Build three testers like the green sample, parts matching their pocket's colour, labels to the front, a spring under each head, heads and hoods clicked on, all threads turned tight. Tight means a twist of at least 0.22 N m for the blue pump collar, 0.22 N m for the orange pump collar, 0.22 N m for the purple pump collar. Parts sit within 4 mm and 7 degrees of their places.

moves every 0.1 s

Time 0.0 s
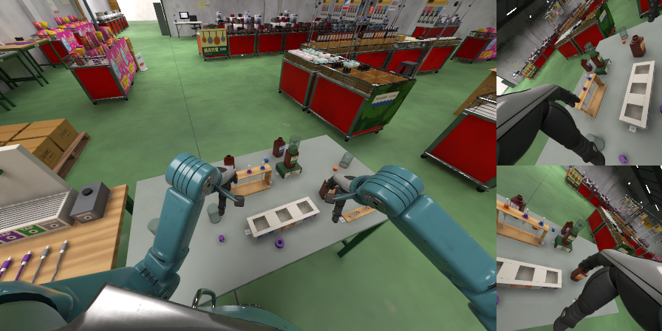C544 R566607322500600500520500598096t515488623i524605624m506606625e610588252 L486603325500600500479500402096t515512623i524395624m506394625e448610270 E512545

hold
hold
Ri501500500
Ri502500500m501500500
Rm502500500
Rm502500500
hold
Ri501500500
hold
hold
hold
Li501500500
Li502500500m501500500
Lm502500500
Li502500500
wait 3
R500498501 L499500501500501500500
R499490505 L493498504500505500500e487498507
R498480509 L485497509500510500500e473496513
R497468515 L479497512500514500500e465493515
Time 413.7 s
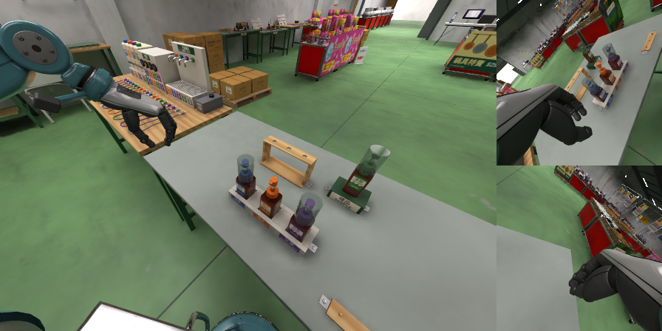C544 R640579280500600500598500521000t515542624i524550625m507550625e636541204 L445562336500600500408500461022t515472624i524435625m506435626e377533278 E512545

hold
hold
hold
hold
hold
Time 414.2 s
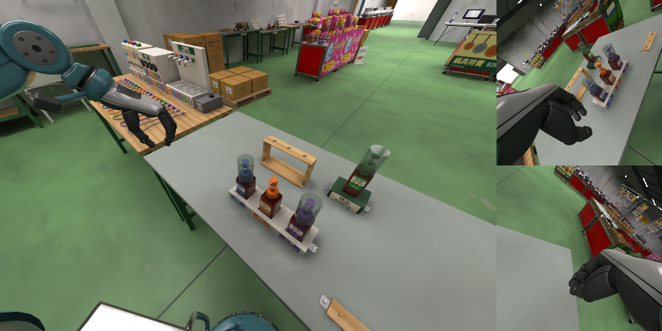C544 R640579280500600500598500521000t515542624i524550625m507550625e636541204 L445562336500600500408500461022t515472624i524435625m506435626e377533278 E512545

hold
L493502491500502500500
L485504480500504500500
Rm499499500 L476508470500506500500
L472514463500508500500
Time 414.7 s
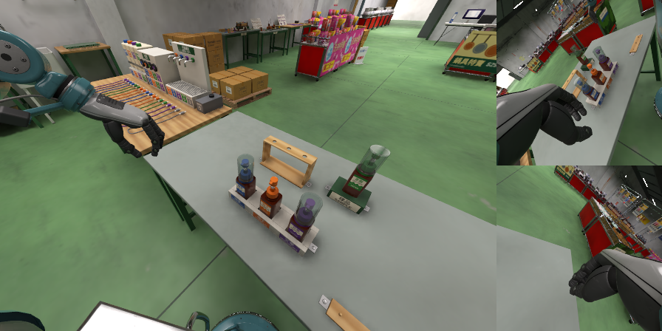C544 R640579280500600500598500521000t515542624i524550625m506551625e636541204 L438564327500600500405500467022t515472624i524435625m506435626e373535270 E512545

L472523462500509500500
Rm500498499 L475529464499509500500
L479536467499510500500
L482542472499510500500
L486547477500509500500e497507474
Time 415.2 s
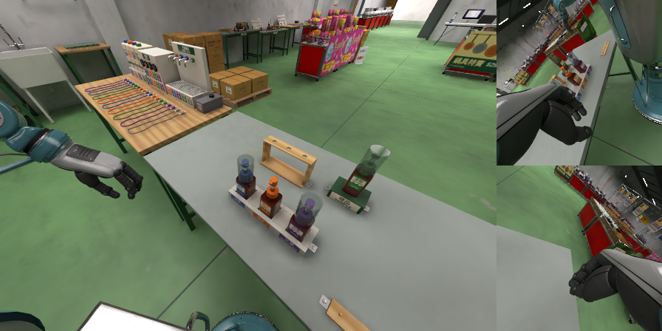C544 R640579280500600500598500521000t515542624i524550625m506551625e636541204 L426583309500600500401500485022t515472624i524435625m506435626e368539248 E512545

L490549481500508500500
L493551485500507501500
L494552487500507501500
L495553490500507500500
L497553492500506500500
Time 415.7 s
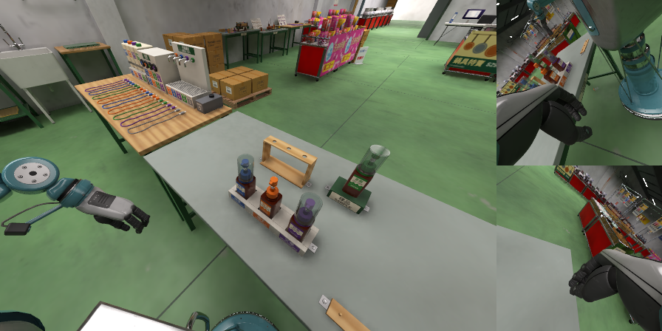C544 R640579280500600500598500521000t515542624i524550625m506551625e636541204 L423611301500600500400500498022t515472624i524435625m506435626e367541244 E512545

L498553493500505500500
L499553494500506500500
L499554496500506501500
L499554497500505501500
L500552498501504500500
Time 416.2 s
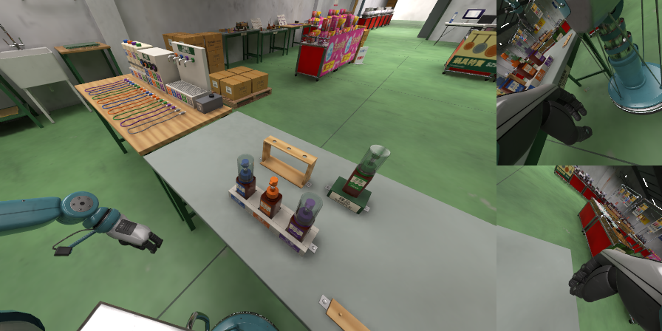C544 R640579280500600500598500521000t515542624i524550625m506551625e636541204 L422641299500600499400500508022t515472624i524435625m506435626e370543259 E512545

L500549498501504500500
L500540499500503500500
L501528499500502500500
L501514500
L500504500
